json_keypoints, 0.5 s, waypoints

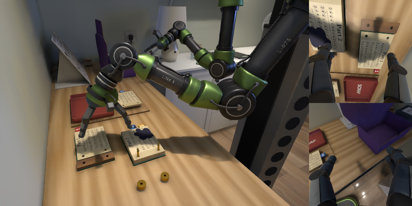R 417 -427 169, 78 -21 -59, -25 -97 1, 120, tips 0 -69 146, 12 68 147, -12 68 147. L 614 141 74, 1 -1 -100, 96 27 1, 126, tips 0 76 146, 12 -74 147, -12 -74 147. Base. Camera 543 636 423, -15 -87 -47, -99 16 2
{"right": {"points": [322.9, -401.5, 239.3, 434.4, -359.3, 168.2, 398.9, -494.4, 169.5], "thumb": [0.0, -69.2, 145.6], "index": [11.5, 67.6, 146.6], "middle": [-11.5, 67.6, 146.6]}, "left": {"points": [612.3, 141.6, 193.8, 684.2, 160.3, 74.6, 543.4, 121.6, 73.0], "thumb": [0.0, 75.5, 145.8], "index": [11.5, -74.3, 146.7], "middle": [-11.5, -74.3, 146.8]}, "base": [0.0, 0.0, 0.000]}

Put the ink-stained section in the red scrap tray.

{"right": {"points": [323.0, -401.4, 239.5, 434.5, -359.1, 168.3, 398.8, -494.3, 169.5], "thumb": [0.0, -69.4, 145.5], "index": [11.5, 67.7, 146.5], "middle": [-11.5, 67.7, 146.5]}, "left": {"points": [505.9, 161.8, 173.9, 576.7, 180.4, 53.9, 435.5, 142.8, 53.8], "thumb": [0.0, 75.2, 145.5], "index": [11.5, -74.2, 146.7], "middle": [-11.5, -74.3, 146.9]}, "base": [0.1, 0.0, 0.000]}
